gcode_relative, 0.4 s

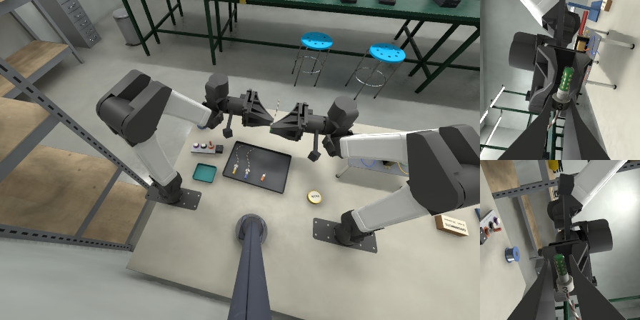R 274 -8 205, -3 100 0, 0 0 100, 19. L 301 10 205, 1 -100 -1, -1 1 -100, 16. Camera -95 15 629, 49 11 -86, 22 -97 0

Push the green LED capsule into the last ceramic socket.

T1 G91 G1 X2.1 Y-1.7 Z-0.3 A-0.1 B0.1 C-0.4 S34.7
T2 G91 G1 X-2.1 Y0.7 Z0.1 A-0.1 B-0.1 C-0.6 S12.3
